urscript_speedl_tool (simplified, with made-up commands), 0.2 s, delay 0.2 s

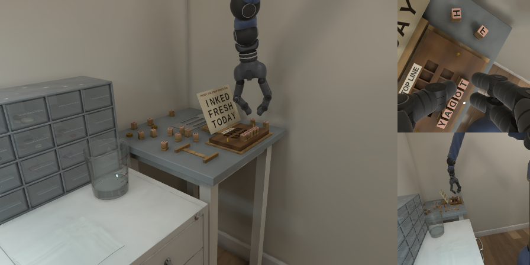R 197 300 1008, 18 98 9, 96 -15 -24, 18, tips 0 -21 177, 15 19 178, -15 19 178. Base. Camera 409, 0 36 93, 100 1 0

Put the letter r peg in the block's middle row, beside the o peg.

speedl(in_tool([0.065, -0.168, -0.159, 0.19, -0.08, 1.08]), a=5)
rq_move(226)
set_thumb([0.000, 0.000, 0.000])
set_index([0.000, 0.000, 0.000])
set_middle([0.000, 0.000, 0.000])
set_base([0.000, 0.000, 0.00])
